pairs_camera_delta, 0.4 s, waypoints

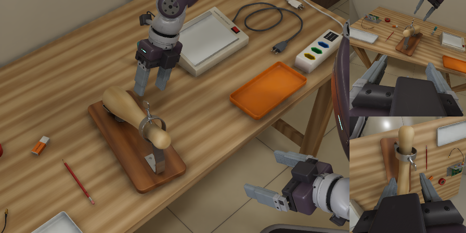R -59 -73 1155, -24 78 58, -74 24 -63, 56. L 182 114 956, -67 -15 73, 65 -59 48, 94. Camera 1083, -1 -66 -75

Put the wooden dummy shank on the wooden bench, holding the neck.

R: position x=+8 y=-5 z=+24 rotation rx=+3.2 ry=-5.8 rz=+20.6 grip=+8 | L: position x=+0 y=+1 z=+0 rotation rx=+0.0 ry=-0.1 rz=+0.0
